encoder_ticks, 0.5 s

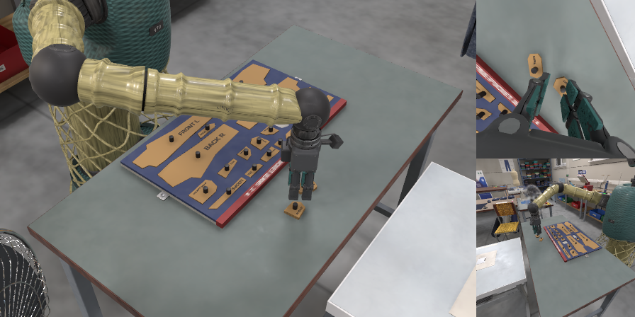R joints 113 41 60 86 -71 -78 7, 846 -266 55, 0 0 -100, 53 -85 0, 32. Torso joints 492. Base. Camera 1214 -1047 996, -40 58 -71, 83 56 -1
3335,2510,2736,3030,1236,1161,2129,32,492,0,0,2048

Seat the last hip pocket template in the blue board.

3310,2507,2744,3004,1223,1167,1955,32,493,0,0,2048
